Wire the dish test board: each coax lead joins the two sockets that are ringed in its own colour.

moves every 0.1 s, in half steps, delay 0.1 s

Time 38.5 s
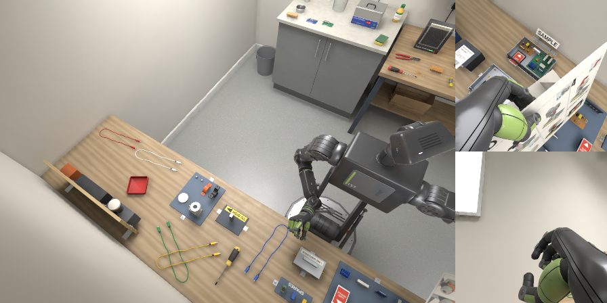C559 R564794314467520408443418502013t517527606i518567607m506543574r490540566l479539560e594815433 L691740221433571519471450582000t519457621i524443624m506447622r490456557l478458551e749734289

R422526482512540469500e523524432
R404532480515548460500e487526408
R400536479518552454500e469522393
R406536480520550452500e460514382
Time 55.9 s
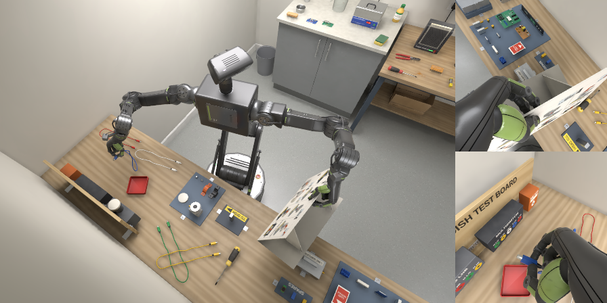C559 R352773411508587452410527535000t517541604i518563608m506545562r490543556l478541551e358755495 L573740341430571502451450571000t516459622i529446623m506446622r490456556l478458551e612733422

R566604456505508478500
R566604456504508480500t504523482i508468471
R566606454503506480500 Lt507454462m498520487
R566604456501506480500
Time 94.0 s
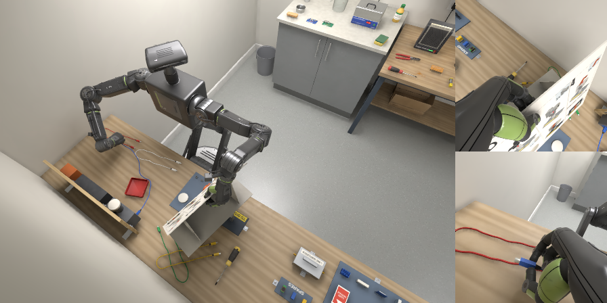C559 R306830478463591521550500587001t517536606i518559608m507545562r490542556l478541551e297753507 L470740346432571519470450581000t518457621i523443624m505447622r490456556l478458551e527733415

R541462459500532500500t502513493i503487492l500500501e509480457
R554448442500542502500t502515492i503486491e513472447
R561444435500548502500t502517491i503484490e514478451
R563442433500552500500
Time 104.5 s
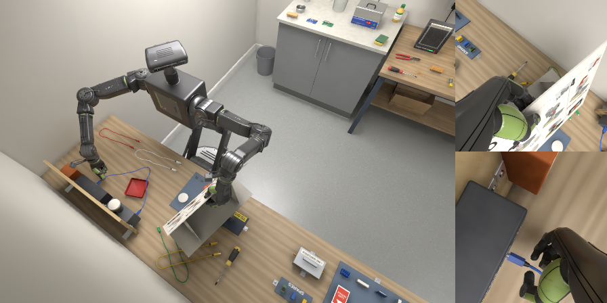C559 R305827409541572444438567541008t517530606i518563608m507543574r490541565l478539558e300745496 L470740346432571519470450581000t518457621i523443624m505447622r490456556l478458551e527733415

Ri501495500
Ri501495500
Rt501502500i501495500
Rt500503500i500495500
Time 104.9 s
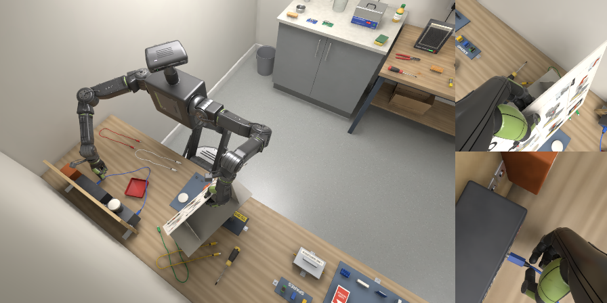C559 R305827409540572444438567542000t517535606i519557608m507543574r490540566l479539559e300745496 L470740346432571519470450581000t518457621i523443624m505447622r490456556l478458551e527733415

Rt500503500i500495499
Rt500503500i500495499
Rt500504500i500497499
Rt500505500i500500499
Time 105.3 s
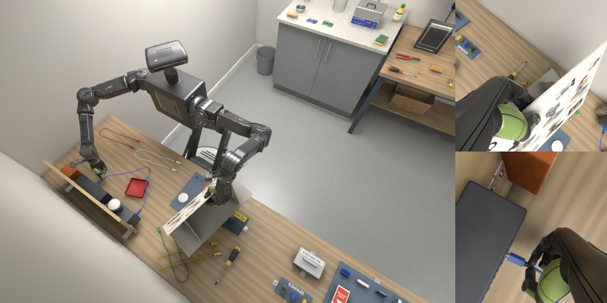C559 R305827409540572444438567542000t517536607i519553609m507543574r490540566l479539559e300745496 L470740346432571519470450581000t518457621i523443624m505447622r490456556l478458551e527733415

Rt500501499i500498499
Rt502510493i503488492m500500498r500500499l500500499
Rt503516488i504482487m500500497r500500497l500500497
Rt503517489m500500497l501500497
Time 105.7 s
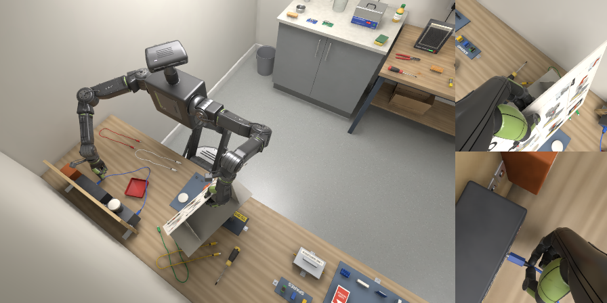C559 R305827409540572444438567542000t517538607i519553609m507543574r490540566l479539559e300745496 L470740346432571519470450581000t518457621i523443624m505447622r490456556l478458551e527733415

Rt502516490m500500497r500500497
Ri503484489m500500497r500500497l501501498
Rm500500497l501500498
Rt502516490m500500497r500500497l500500498
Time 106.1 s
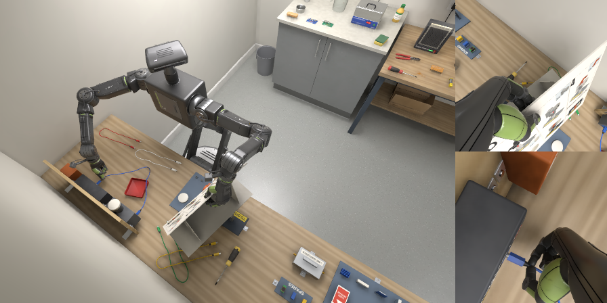C559 R305827409540572444438567542000t518538606i519552608m507543570r490540562l479539556e300745496 L470740346432571519470450581000t518457621i523443624m505447622r490456556l478458551e527733415

Rt502517489i503483487m500500497l500500498
R500494502t503518489i504482487m500500497r500501497l500500498
R500492502t503518488i504482486m500500497l500501498
R498492498t503519488i504481486r500501498
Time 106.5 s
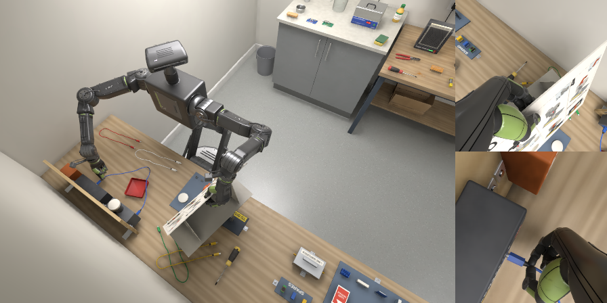C559 R305827409540572444438567542000t518538606i519552608m507543566r490540559l479539553e300745496 L470740346432571519470450581000t518457621i523443624m505447622r490456556l478458551e527733415

R495496495500498500500t503520487m500501498r500501499l500501499
R493496493t503521486i505480484r500501499l500501499
R491496491t504524483i506477481m500501499l500501499
R491496489t505526479i507475477r499501499
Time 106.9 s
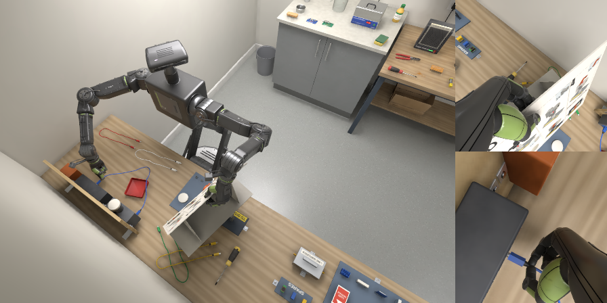C559 R305826409541572444438567541000t518539605i519552608m507544563r490541557l478541551e301745495 L470740346432571518470450581000t518457621i523443624m505447622r490456556l478458551e527733415

R492498487t505529476i507473474r499501499
R492496487t506529475i507473473r500502499
R492492487
Rt507527476i507473473r500501500
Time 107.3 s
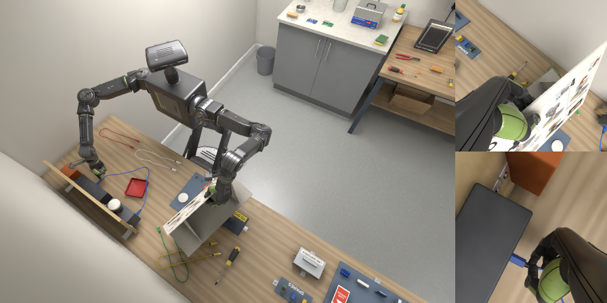C559 R305827408541573445438567542000t516543604i520550606m507545563r490542556l478541551e301746495 L470740346432571519470450581000t518457621i523443624m505447622r490456556l478458551e527733415

Rt508526476
Rt509526476i507473474
hold
hold
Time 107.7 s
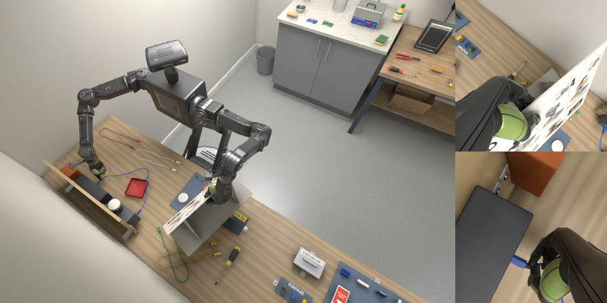C559 R304827408541573445438567542000t513546604i520549605m507545563r490543556l478541551e301746495 L470740346432571518470450581000t518457621i523443624m505447622r490456556l478458551e527733415

R499490494t510522481i506476479m500500501l500500501
R501490496t508509493i502490492m500498503r500500503l501499503
R502492496t505489501i498510501m500499506r500496506l501498507
Rt504481502i498518502m499499509r500497509l500499505
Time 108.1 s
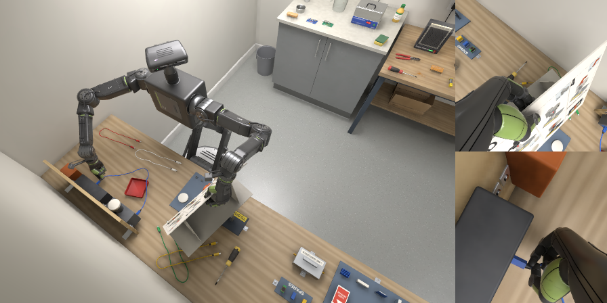C559 R304827408541573444438567542000t512546604i520549605m507544564r490543557l478541552e301746495 L470740346432571519470450581000t518457621i523443624m505447622r490456556l478458551e527733415

Rt505479504i497520503m499500508r500498506l500499503
R498492504t505485502r500501503l500500502
R498482528t502496501i499503501r500500502
R497468552t501502500i500499500r500500501
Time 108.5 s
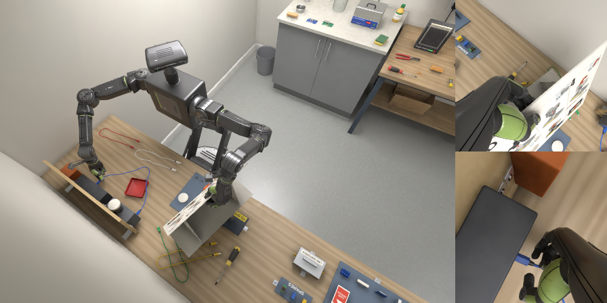C559 R304826407541572444438567541016t517525607i517569608m506543573r490540565l478539557e301745495 L470740346432571519470450581000t518457621i523443624m505447622r490456556l478458551e527733415

R504466567i500498500l501500501e480472560
R510470564e485474555
R509482539e492486533
Re499496508
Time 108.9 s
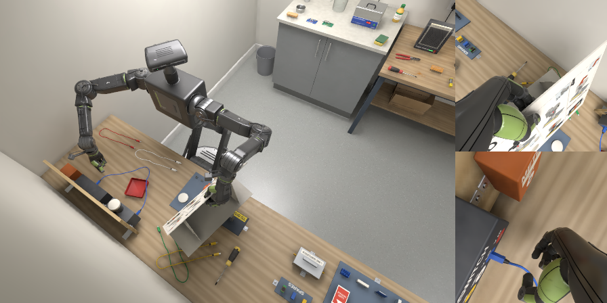C559 R305819419541572444438567541014t518527607i517568608m506543574r490540566l479540559e297740507 L470739346432571518470450581000t518457621i523443624m505447622r490456556l478458551e527734415

hold
hold
hold
B493502496
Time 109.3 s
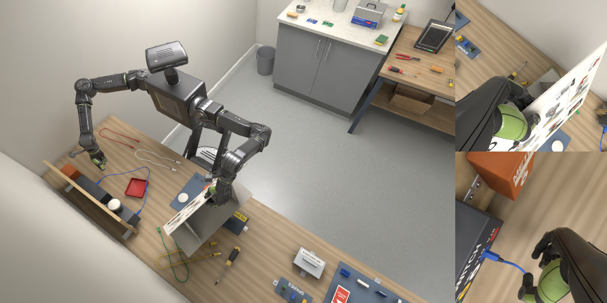C559 R306819420541572444438567541014t518527607i517568608m506543574r490540566l479540559e297739508 L470740346432571519470450581000t518457621i523443624m505447622r490456556l478458551e527733415

R499498504 B482504489
B469508480
B458511474
B449514468
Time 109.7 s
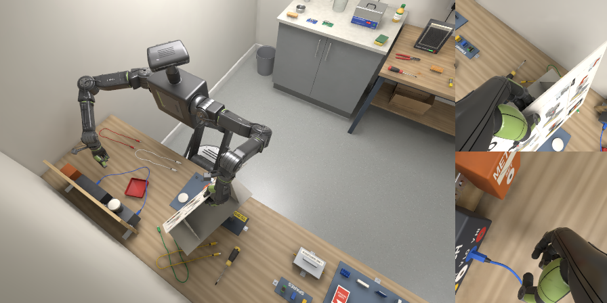C559 R308820428539572443439567543014t518527607i517568608m506543574r490540566l479540559e302739517 L469740348433571521472450582000t518457621i523443624m505447622r490456556l478458551e530734417

B442515464
B439516461
B439517461
B442517463
